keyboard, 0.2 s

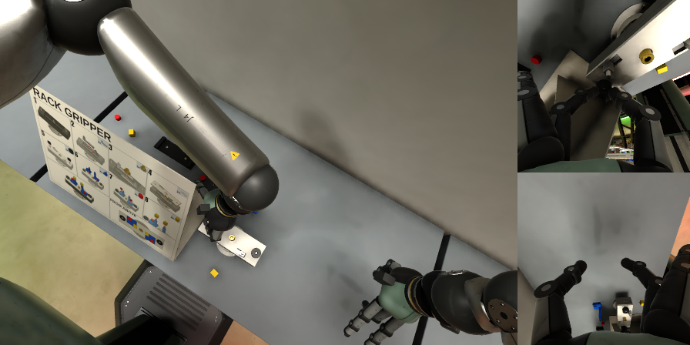R 319 575 -39, 0 100 -1, -52 -1 -85, 52, tips 0 -35 145, 23 103 129, 0 34 147, -23 103 129. L -52 638 116, -33 94 -6, 17 0 -99, 13, tips 0 16 144, 23 -99 132, 0 -15 146, -23 -98 133. Base. Camera 1582, 11 93 36, 99 -11 0

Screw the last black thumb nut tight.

R> x1 L> e16 x13 middle 0 1 0 ring 0 1 2
